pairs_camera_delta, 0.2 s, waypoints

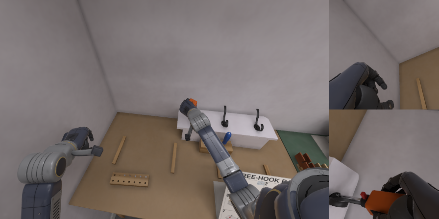R 152 -2 796, 50 -9 86, -79 -45 41, 36, tips 16 20 124, 22 70 125, 4 71 125, -13 69 122, -28 66 109. L -293 137 556, -5 50 86, 20 85 -48, 13, tips 15 -27 124, 15 -67 126, 6 -43 74, -10 -41 66, -22 -39 60. Base. Camera 1708, 0 -70 -71

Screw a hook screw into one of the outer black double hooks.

R: position x=+0 y=+0 z=+1 grip=-15 thumb thumb_x=+2 thumb_y=+39 thumb_z=-14 index index_x=-1 index_y=-22 index_z=-7 middle middle_x=+0 middle_y=-11 middle_z=-3 ring ring_x=+0 ring_y=-5 ring_z=-1 little little_x=+0 little_y=+0 little_z=+0 | L: position x=+0 y=+0 z=+0 grip=+1 thumb thumb_x=+0 thumb_y=+0 thumb_z=+0 index index_x=+0 index_y=+0 index_z=+0 middle middle_x=+0 middle_y=+0 middle_z=+0 ring ring_x=+0 ring_y=+0 ring_z=+0 little little_x=+0 little_y=+0 little_z=+0 | base forward=+0 left=+0 turn_left=+0.0
